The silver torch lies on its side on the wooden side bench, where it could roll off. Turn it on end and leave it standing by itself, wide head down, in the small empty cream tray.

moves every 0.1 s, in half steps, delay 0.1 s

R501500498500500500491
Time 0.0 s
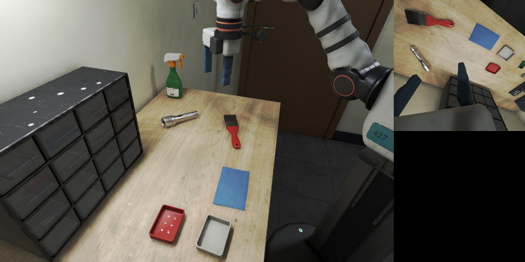C537 R519566394500600500542500409096e579514423

R497506513496498502500
R487516534489496504482
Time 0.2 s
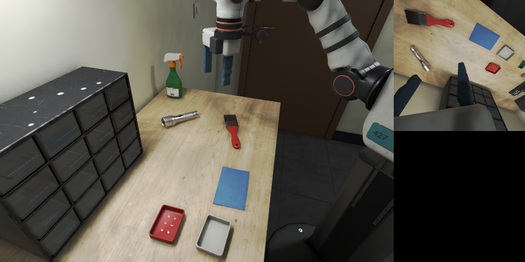C537 R519566395500600500542500409094e579514423

R476530559484496507500
R469540576478496510491
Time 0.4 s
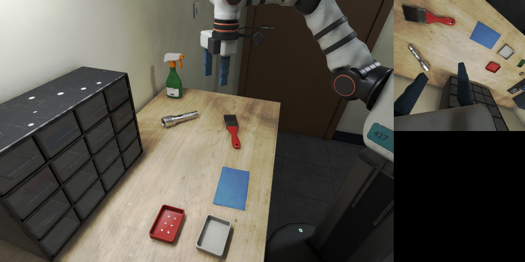C537 R518568398499600496544497410078e579517428

R467548582476494513500
R465552581479494519491
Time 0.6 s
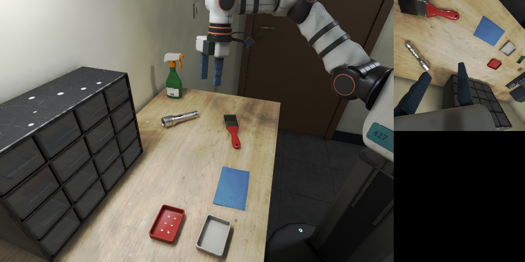C537 R514572406495599487545491411069e578524436

R466554579485496521500
R468558581490498521500
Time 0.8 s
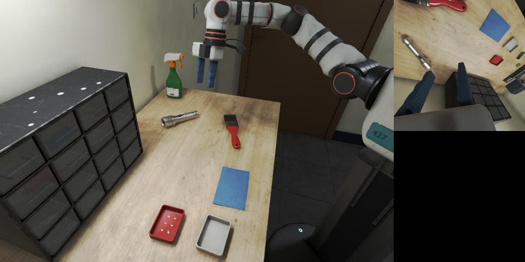C537 R509580418488596476549485414060e579535445

R468564581497498519500
R466568579504500514500
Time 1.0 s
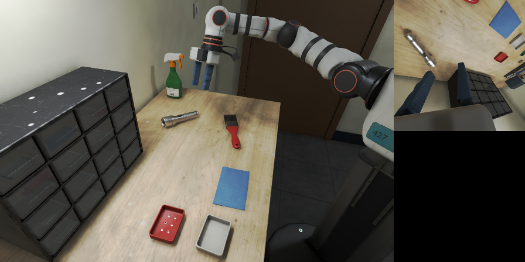C537 R505586427481594472551485415060e580546450

R468570578509502511500
R470574575513504509500e492532501
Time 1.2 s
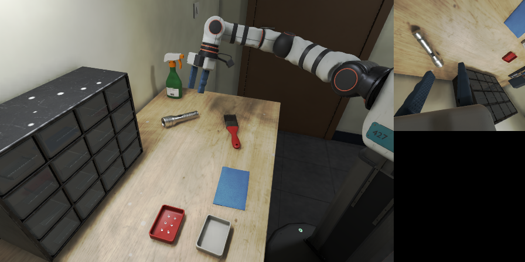C537 R501594436476593473551489415060e579556452

R473580569513504506500e494500498
R474584562513502506500
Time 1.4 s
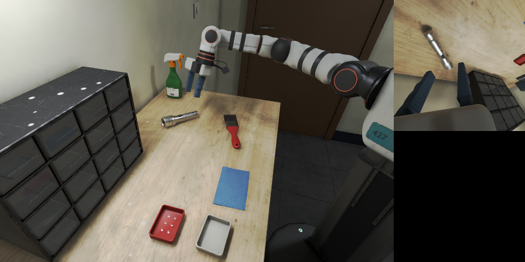C537 R498603443474594477551493414060e578560452

R476574543510502506500
R482554521506502505500
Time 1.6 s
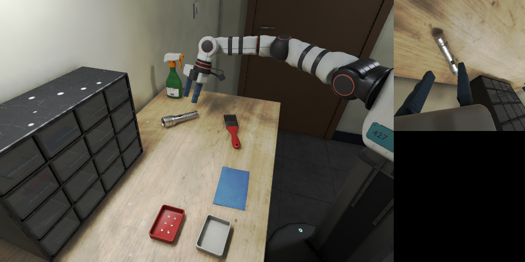C537 R496610448473594480551496414060e577558451

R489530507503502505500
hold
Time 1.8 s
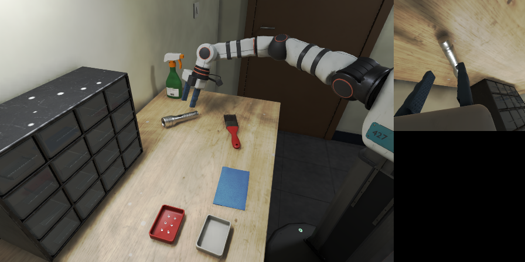C537 R494618451471594482551499414060e575557450

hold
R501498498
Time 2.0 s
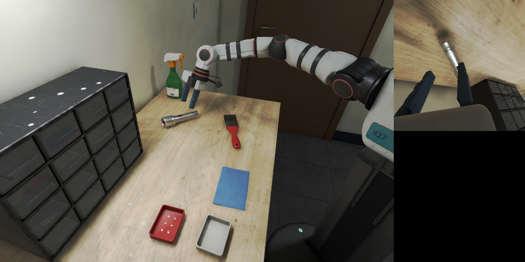C537 R493618451470594482550500413060e575557450

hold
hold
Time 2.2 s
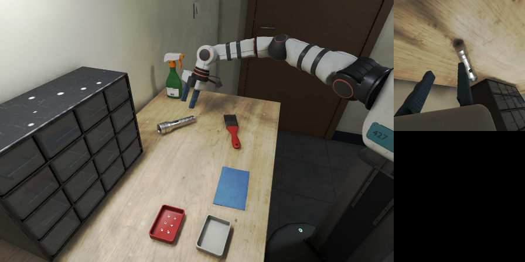C537 R493618451470594483550500413060e575557450

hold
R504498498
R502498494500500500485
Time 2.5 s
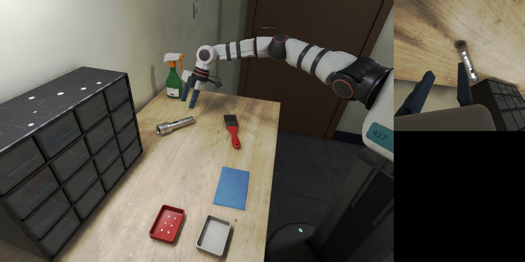C537 R493618451470594483550500413060e575557449

R500496479499498502500
R494496464498496506500
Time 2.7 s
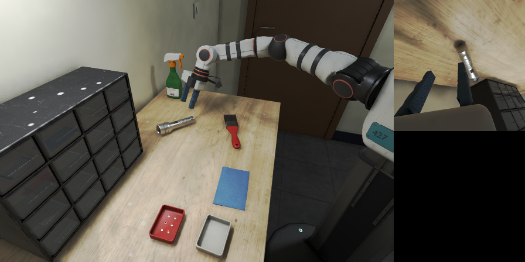C537 R493618451470594482550500413053e575557449

R491502453494494510500
R489512451492492512500
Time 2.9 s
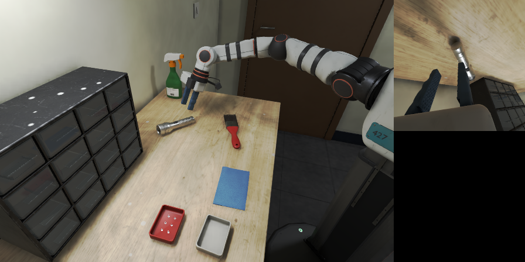C537 R492618447468593481551500414045e575557450

R487528460495494509500
R487542473496496505500
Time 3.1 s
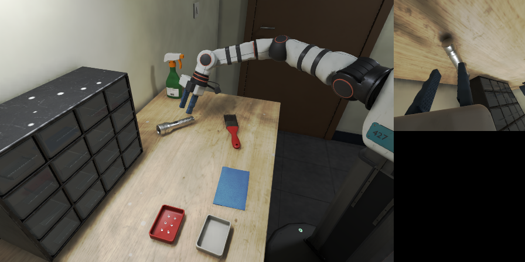C537 R490620441464591477554500416045e575558450

R489550482497498503500
R491548489
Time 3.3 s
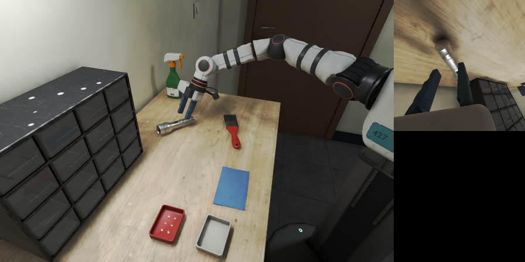C537 R489625439464590475556499417045e573557448

R494538495
R497524497
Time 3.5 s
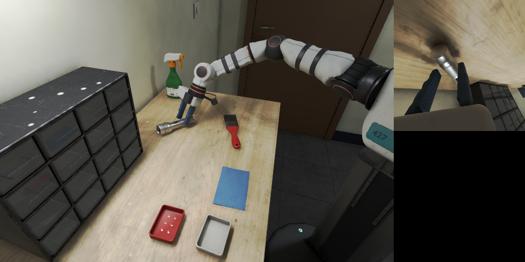C537 R488629438464590475556499417045e570557446

R500510497
hold
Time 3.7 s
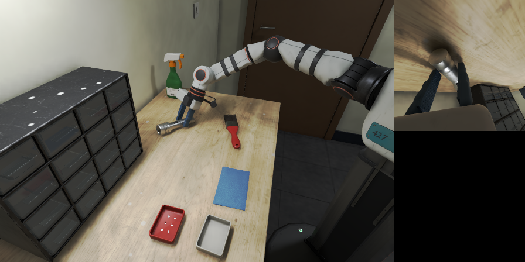C537 R487633438464590475556499417045e569557445

hold
R503498500500500500460
